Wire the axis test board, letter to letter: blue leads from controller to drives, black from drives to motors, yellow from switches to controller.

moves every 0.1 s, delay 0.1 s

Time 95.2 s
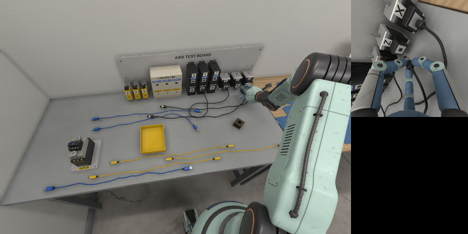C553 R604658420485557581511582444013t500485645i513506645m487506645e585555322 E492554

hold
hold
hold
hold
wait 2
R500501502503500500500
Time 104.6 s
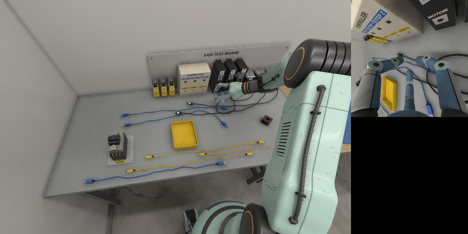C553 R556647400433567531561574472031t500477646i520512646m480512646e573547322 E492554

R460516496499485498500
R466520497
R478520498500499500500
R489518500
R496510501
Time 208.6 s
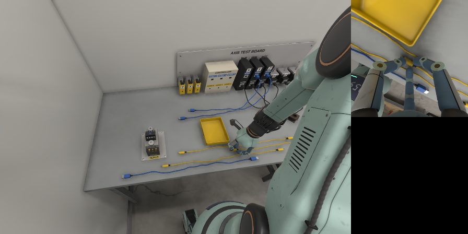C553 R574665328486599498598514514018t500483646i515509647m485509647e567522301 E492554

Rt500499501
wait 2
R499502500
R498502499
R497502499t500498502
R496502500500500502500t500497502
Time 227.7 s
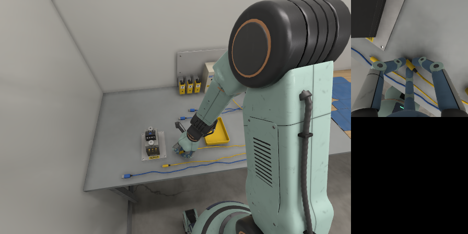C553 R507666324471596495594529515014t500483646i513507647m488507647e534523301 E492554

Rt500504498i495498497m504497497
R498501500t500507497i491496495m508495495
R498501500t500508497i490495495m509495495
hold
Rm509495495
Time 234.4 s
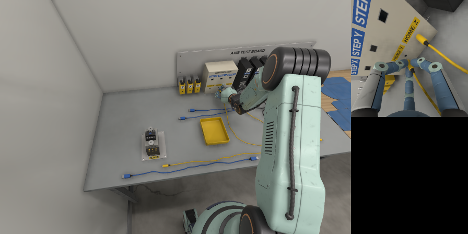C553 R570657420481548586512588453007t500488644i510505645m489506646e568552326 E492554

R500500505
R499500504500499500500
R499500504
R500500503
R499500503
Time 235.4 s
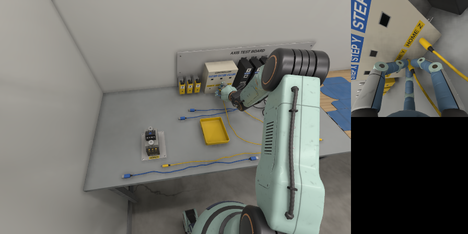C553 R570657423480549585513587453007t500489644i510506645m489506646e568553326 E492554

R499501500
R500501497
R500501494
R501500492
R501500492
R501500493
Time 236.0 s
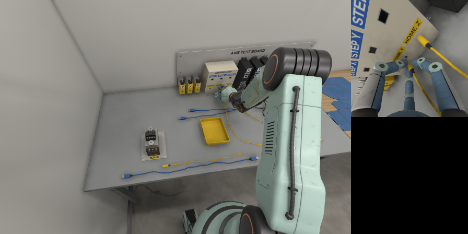C553 R570657420480549585513587453008t500488644i510506645m489506646e568551326 E492554

hold
hold
R500500500t499500500
hold
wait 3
R500500501502502500500
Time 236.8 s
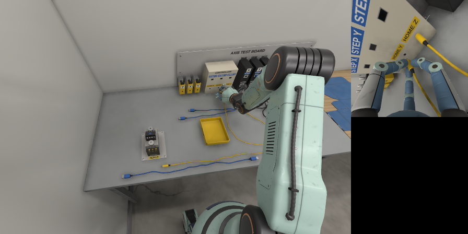C553 R570657419480549585513587453008t500488644i510506645m489506646e569551325 E492554

R499501502505503501500m522496487
R499502503506503501500
R500501503505503501500
R500500503503502501500
R499500504
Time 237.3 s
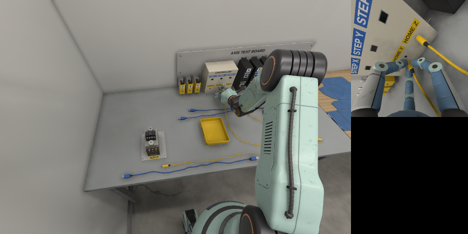C553 R570658420484541590509591460008t500488644i510506645m489506646e568554327 E492554

R499500504
R500500504
R500500504
R499500503
R499500503
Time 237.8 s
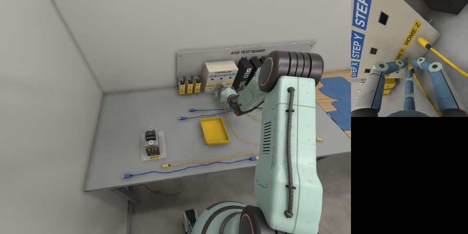C553 R570658422484541590509591460008t500488644i510506645m489506645e567555328 E492554

R500500504
hold
hold
Rt499504499i476494485m527492482
R499499503t499512494i468488475m535487471
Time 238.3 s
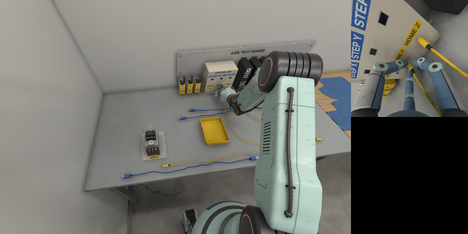C553 R570658423484541590509591460007t500488644i510506645m490505645e567555328 E492554

R499499504t499513493i466487473m536486469
R499500505t499513493i466487473m536486469
R499500506i466488474m534488473
R499500507t499511494i467489475
R498500508t499511494i467489474
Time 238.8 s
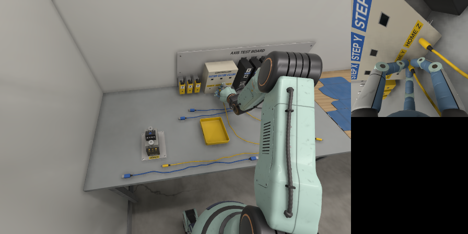C553 R570658424484541590509591460006t500491644i510505645m490506645e567555328 E492554

R498500509t499510494
R498500510
R498500510
R498500510t500517488i471483476m529482476
hold
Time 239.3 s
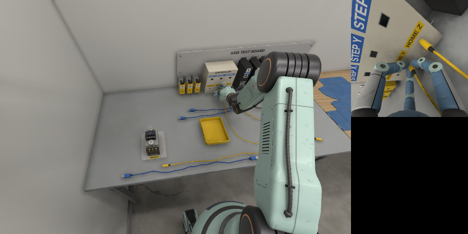C553 R570658425484542589509591459005t500492642i510506644m490506645e567556329 E492554

hold
R498500507t500508496i484491490m517491490
R499501503t500499500i499501500m501501500
R500500500t500497501i501502500m499502500
R500501499t500496500i502502500m498502500
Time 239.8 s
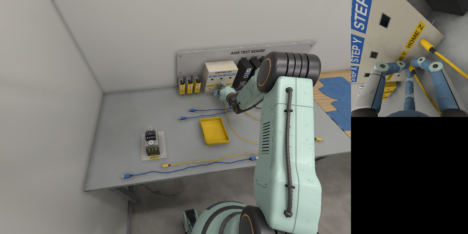C553 R570657425484541590509591460009t500490643i512506645m488507646e567556328 E492554

R500501497
R500501496
R500500497i500501500
Rt500501500
hold
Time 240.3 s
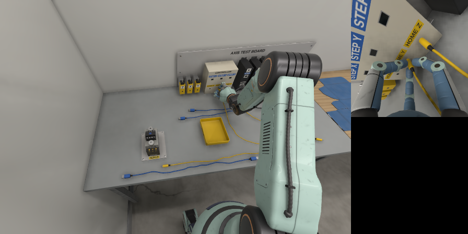C553 R570658424484541590509591460012t500488642i513507645m487508645e567555328 E492554

hold
R501500496498501500500
R501501492495502500500t500497504i499499501m502499501
R501502491494502500500t500492504
R501503492495502500500i498499501m502498501
R501502495497501500500i497499501m504498501
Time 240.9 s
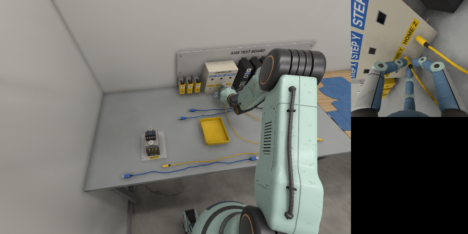C553 R570658420486547587508588454015t500482646i513507646m488507646e566552326 E492554

R500500499i497498501m504497500
Ri496498500m505497500
Ri495497500m505497500
R500499500499500500500i495497500m505497500
R500499501498501500500i495497500m501499499
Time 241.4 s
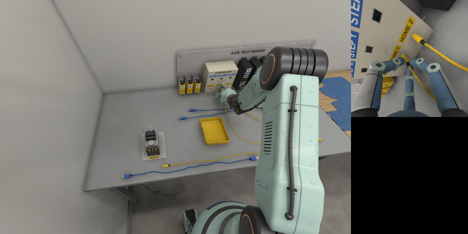C553 R570659420487549586507587452009t500480647i508505647m493504648e566551326 E492554

R500499502t500505498i494497496m507496495
R499500504t500511495i487493490m514492490
R499500505t500517492i480488484m522488484
R499500505t500517492i479487484m522486483
R499500506t500518491i477486482m524485481
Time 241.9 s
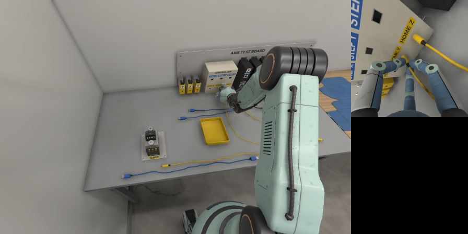C553 R570658421488550586507587451003t500484645i505504646m496504646e566551326 E492554

R499500507t500520490i475484479m526483478
R499501509t500520489i474484477m528483476
R499501510
R498501510
R498500511m527481476
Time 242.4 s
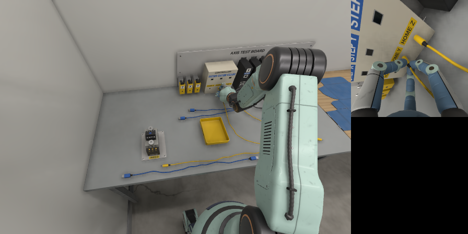C553 R570658422488550586507587450003t500486644i505506646m496506646e565552327 E492554

R499500511i474482477
R499500511
hold
hold
R500500508t500517491i475482478m527481476
R500500505t500511494i483486485m518485484
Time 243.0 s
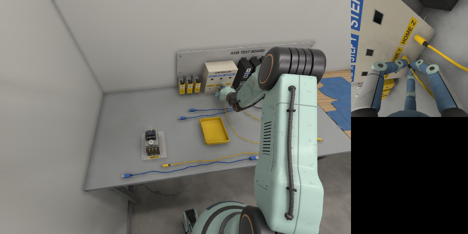C553 R570658422487550586507586450003t500487643i504507646m496507646e565552327 E492554

R500501503t500501500i499496496m501496495
R500501501t500493503i512503501m488503500
R501500500t500492503i514504501m486504501
R501500498t500492503i514504502m485504502
R501500496t500496501i507502501m492502501
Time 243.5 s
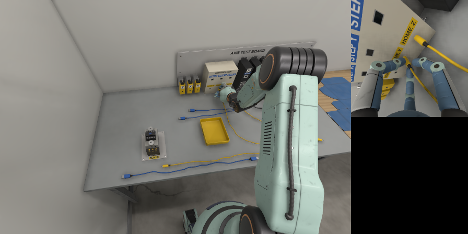C553 R570658421488550586507587451024t500479646i517510646m484510646e566551326 E492554

R501497494t500500501i501501500m498500500
R501491489t500501500i499500500
R500486482500498500500
R495483476499492499500m501500500
R490483473498486499500
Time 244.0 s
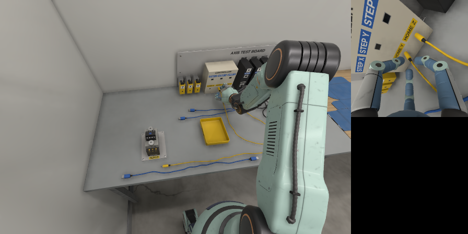C553 R570653413484550585510586451026t500479647i518511647m482510646e567544322 E492554

R489487478496479499500
R489493485495474499500t500499500i501500500m499501500
R489496488495472498500
R488497489496471498500
R488498490496472498500
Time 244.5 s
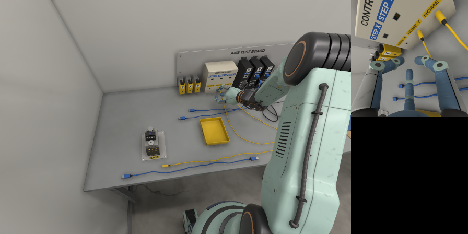C553 R562649404451557566535582455028t500478647i519511647m481511646e573541318 E492554

R488498490496471497500
R487498491497471496500
R487499491497472496500
R486500491497472496500
R485501491498472496500
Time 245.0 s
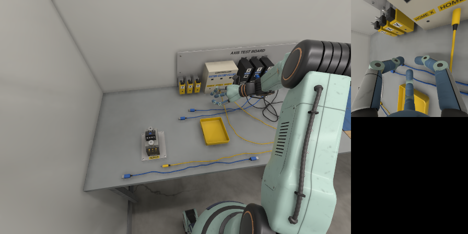C553 R554648397429565529560576476028t500478647i519511647m481511647e574547321 E492554

R482502490499473496500
R478505488499475496500
R475512488499484497500
R475519488500493499500
R482520492500497500500
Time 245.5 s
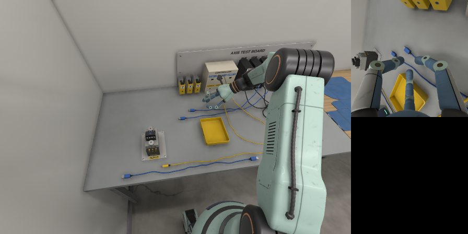C553 R542654390428569502569572499028t500478647i519511647m481511647e569553326 E492554

R490517497
R497510500
hold
R500500500
hold
hold
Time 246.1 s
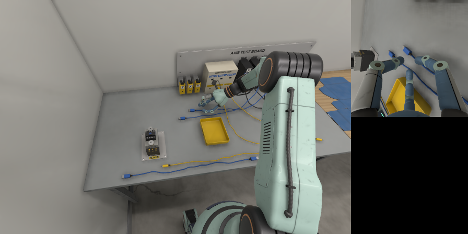C553 R539658389428569501569572499028t500478647i519511647m481511647e567555328 E492554

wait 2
R493502501
R485505502500499500500
R480507503
R480508503500499500500
R483508502500499500500
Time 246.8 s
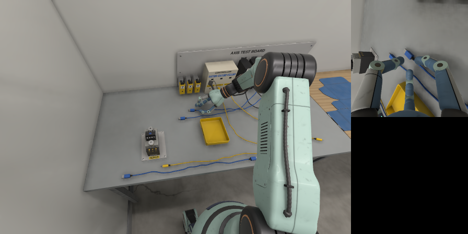C553 R533661390428569500569572500028t500478647i519511647m481511647e564557329 E492554

R487508501500499500500
R490508500
R491507500
R495505500
R499504500t500506500i495498500m504497500
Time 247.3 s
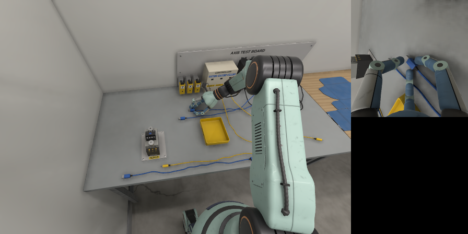C553 R526665391428569499569572501028t500478647i519511647m481511647e561560331 E492554

R501503500
R500503500t500506499m504498500
R500503500t500506499i495499500m504499500
R500503500t500505500i496499501m504499501
R500503500t500504500i500502500m500502500
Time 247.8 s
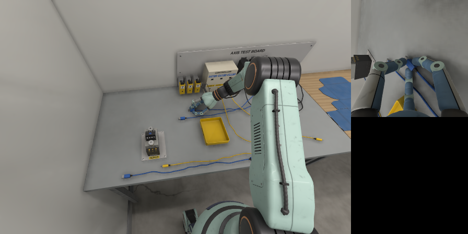C553 R527666391428569499569572501014t500487646i514506646m485506646e561560331 E492554

R499503500t500504500i501503500
Rt500505500
Rt500502499i495500499m505500499
Rt500505496i489497496m511497496
R500502500t500503497i491497497m509497497
R500500500t500504498i491498497m509498497
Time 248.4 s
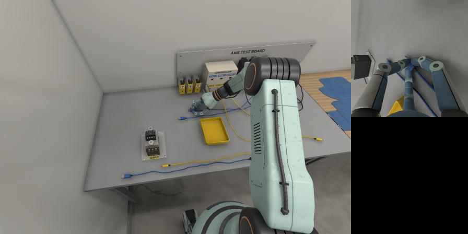C553 R527666391428569499569572501009t500490646i513504646m486505646e561561331 E492554

R500497500t500505497i490498496m510498496
R500494500t500506497i489497495m511497495
R500492500i487496494m512496494
R500490500i486495493m514495493
R500487500t500504498i485495492m515494492
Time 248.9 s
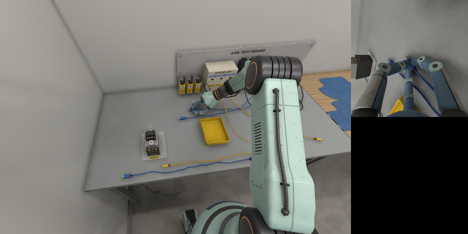C553 R527663391428569499569572500007t500493644i512504646m486505646e561558330 E492554

R500484500
R500481500i484495492
R500484500m516495492
R500489500
R500496500500499500500
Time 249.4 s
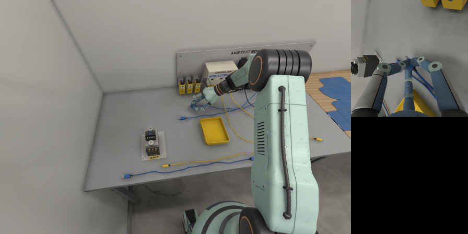C553 R527655391428570499570572500007t500493644i512504646m486505646e560553328 E492554

Rm516496492
hold
Ri484496492
R501498500t500505497i481495489m518494490
R510491502500501500500t500507496i479493487m521493488
